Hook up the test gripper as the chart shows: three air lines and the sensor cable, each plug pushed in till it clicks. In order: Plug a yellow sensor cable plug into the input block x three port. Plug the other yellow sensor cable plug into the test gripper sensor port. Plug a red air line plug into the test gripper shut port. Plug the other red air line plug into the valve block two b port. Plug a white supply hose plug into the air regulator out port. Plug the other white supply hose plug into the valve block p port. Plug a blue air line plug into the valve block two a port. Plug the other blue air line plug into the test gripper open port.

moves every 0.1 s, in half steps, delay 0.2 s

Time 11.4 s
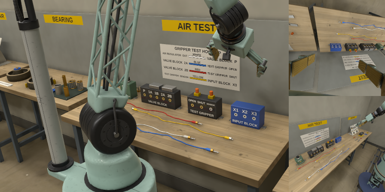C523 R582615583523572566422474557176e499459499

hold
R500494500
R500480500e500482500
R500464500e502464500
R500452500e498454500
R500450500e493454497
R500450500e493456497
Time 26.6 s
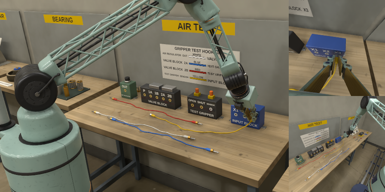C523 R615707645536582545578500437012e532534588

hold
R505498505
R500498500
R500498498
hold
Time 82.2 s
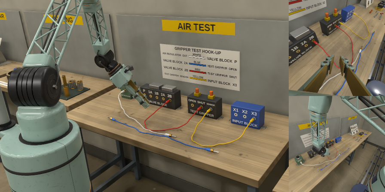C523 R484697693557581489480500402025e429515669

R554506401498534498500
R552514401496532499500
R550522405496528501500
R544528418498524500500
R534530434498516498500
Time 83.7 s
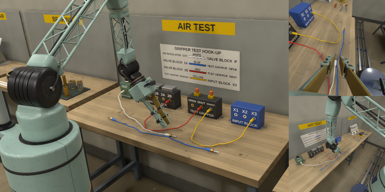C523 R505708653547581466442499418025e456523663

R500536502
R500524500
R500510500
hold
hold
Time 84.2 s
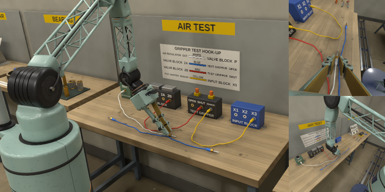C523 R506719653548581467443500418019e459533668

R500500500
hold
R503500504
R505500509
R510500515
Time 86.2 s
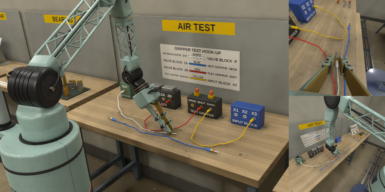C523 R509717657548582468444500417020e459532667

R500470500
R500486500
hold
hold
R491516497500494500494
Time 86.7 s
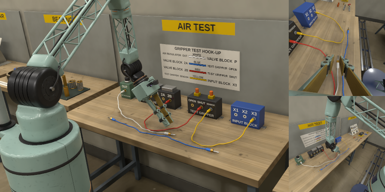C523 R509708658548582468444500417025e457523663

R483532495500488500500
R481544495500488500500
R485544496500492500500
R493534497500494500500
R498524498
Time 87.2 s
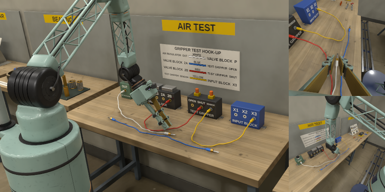C523 R506714657550582470449500414019e457528666

hold
R500502500
hold
hold
R503500504
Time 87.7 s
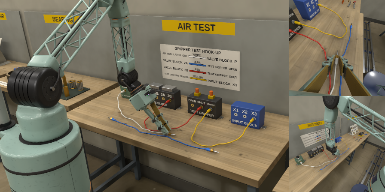C523 R505719657550582472451500413019e457533669

R505500505
R505500507
R505500509
R503500510
R503502510
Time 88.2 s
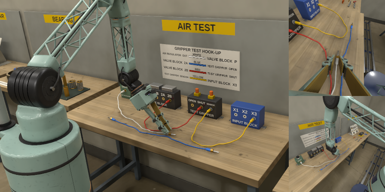C523 R506719658550582472451500413019e457533668

R503504506
R502506502
R500506500
R500504500
hold
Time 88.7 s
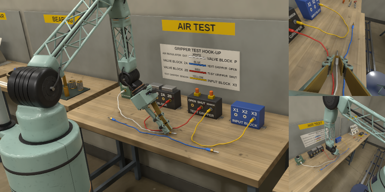C523 R507720659550582471451500413019e457534669

hold
hold
hold
R500500500500500500481
hold
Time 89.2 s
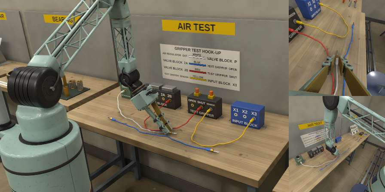C523 R507720659550582472451500413019e458534669

hold
hold
hold
hold
hold
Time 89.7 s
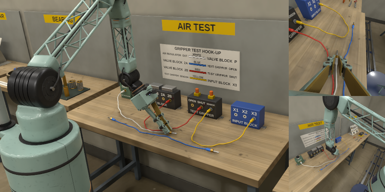C523 R507720659550582472451500413012e458534669

hold
R497478505
R494454513500498500500
R486426528500488502500
R481416545498478500500
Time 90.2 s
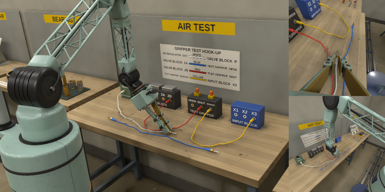C523 R507719660551582472451500413012e457533669

R471426563498470500500
R463448578500466500500
R460474585500464500500
R458492583500462500500
R458500583502460500500
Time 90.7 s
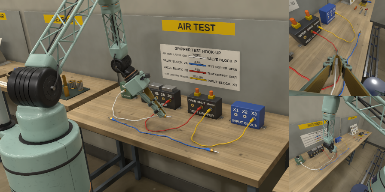C523 R500701673555582483471500404012e445516664

R459504579502460500500
R461504577504460501500
R463504574504460501500
R463504574502462502500
R463504574502462502500
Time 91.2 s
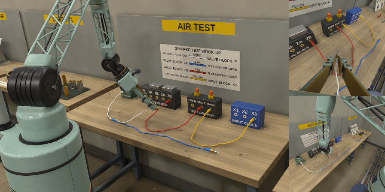C523 R489700697558582504509499400012e432516668

R463506574502460502500
R461504575505460503500
R461504577505460503500
R461504579503460504500
R458506585503460504500
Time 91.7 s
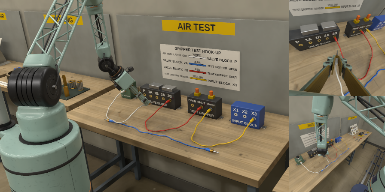C523 R479701715554582522539499408012e427517670

R455506590503460504500
R458508593502462502500
R466510592504466501500
R482516582505474503500
R498520565503482504500
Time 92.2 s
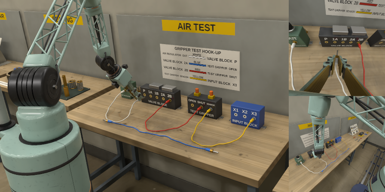C523 R467703740542582539570498429012e424521673

R511516543503488504500
R514512524
R510508511504498501500
hold
hold
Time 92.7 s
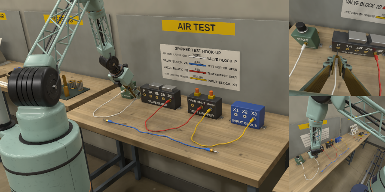C523 R467706752536583544578499437012e427526675

hold
hold
R502500500
R505502503
R509502505
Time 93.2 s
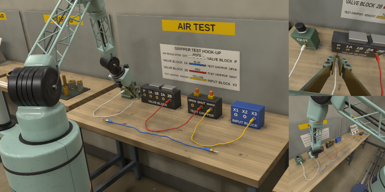C523 R467707753536582545578500437012e428527676

R509502507
R507500507
R505500507
R505500507
R505498507
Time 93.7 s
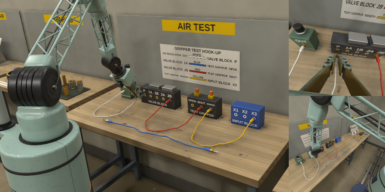C523 R469708754536582545578500437012e429528676

R505500505
R505500505
R505500505
hold
R502500500500502500500
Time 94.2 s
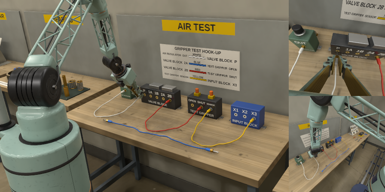C523 R470708756535582545578500437012e429528676

hold
hold
hold
R507500509
R515500518
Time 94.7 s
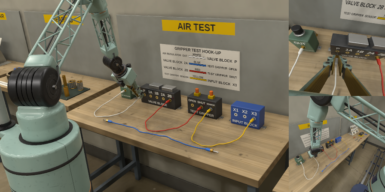C523 R470708756535582545578500437012e430528676

R517500522
R520498525
R520498525
R525500531
hold
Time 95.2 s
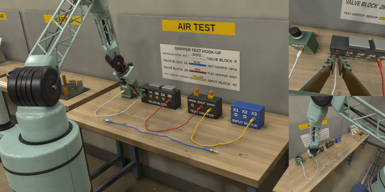C523 R473707759534584543578500437012e431529676

R512498514
hold
hold
R505500507
R500500500
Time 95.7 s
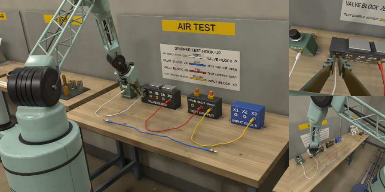C523 R474707761534584543578500437012e432530676

R500500498
hold
hold
hold
R500498500498500500500
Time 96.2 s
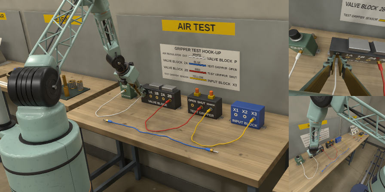C523 R474707761535583544578500437012e431530676

hold
R500500500
R500500500504500497500
hold
hold
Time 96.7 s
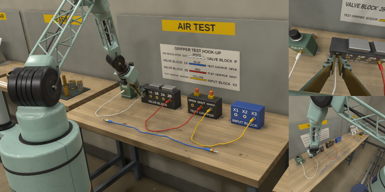C523 R474707761535582545578501437012e432530676

hold
R502500498502498500512
hold
hold
R500500500
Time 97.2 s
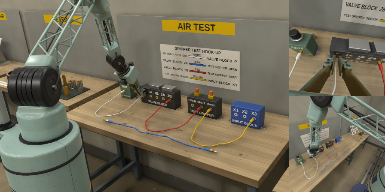C523 R474707761535583544578501437012e432530676

hold
hold
hold
R490482489500500498500
R480464475502498498500
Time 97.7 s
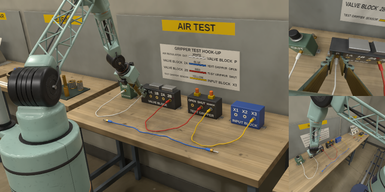C523 R474707761535583544578501437025e432530676

R467454458502490498500
R462460451500480500500
R462474453498472500500
R465484457498470500500
R468494462498466500500
